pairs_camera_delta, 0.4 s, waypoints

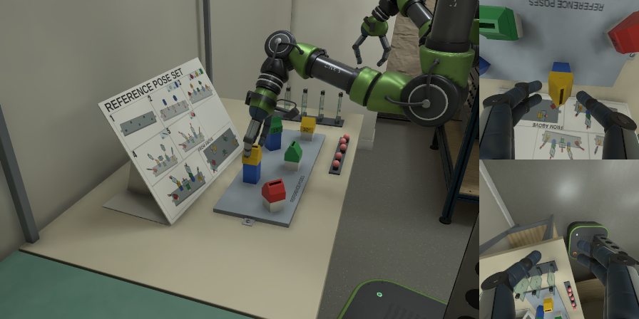R 466 -353 1451, -2 93 38, 87 19 -45, 54, tips 0 -36 145, 12 35 146, -12 35 146. L 33 -35 1003, -19 82 53, -36 44 -82, 52, tips 0 35 145, 12 -34 146, -12 -34 147. Base. Camera 550, 0 -88 -47

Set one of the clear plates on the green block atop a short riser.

R: position x=+0 y=+0 z=-1 rotation rx=+0.1 ry=-0.2 rz=+0.1 grip=+1 thumb thumb_x=+0 thumb_y=+0 thumb_z=+0 index index_x=+0 index_y=+1 index_z=+0 middle middle_x=+0 middle_y=+1 middle_z=+0 | L: position x=+20 y=-84 z=+43 rotation rx=-3.7 ry=+16.5 rz=+8.7 grip=-26 thumb thumb_x=+0 thumb_y=-14 thumb_z=+0 index index_x=+0 index_y=+12 index_z=+0 middle middle_x=+0 middle_y=+12 middle_z=+0 | base forward=+0 left=+0 turn_left=+0.0
